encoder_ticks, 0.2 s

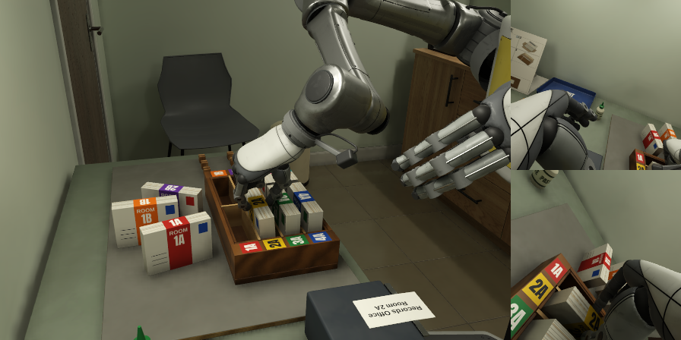R joints 110 18 -100 104 68 -82 91, 592 109 105, 5 -41 -91, 97 23 -5, 14, tips 15 29 134, 17 70 136, 7 48 67, -12 47 60. L joints 56 146 -52 144 -79 23 -82, 392 324 290, 45 -59 -67, -73 -68 10, 104, tips 9 10 133, 25 -112 135, 6 -113 135, -11 -113 131. Torso joints 606. Base. Camera 598 803 484, 0 -91 -42, -100 0 0
3297,2249,911,3230,2825,1110,3082,14,15,29,134,17,70,136,7,48,67,-12,47,60,2682,3707,1457,3687,1145,2309,1115,104,9,10,133,25,-112,135,6,-113,135,-11,-113,131,606,0,0,2048

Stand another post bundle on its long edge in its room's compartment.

3313,2259,933,3220,2848,1090,3094,19,14,24,134,17,76,136,7,48,68,-11,46,60,2682,3708,1457,3687,1146,2309,1115,104,9,10,133,25,-112,135,6,-113,135,-11,-113,131,606,0,0,2048
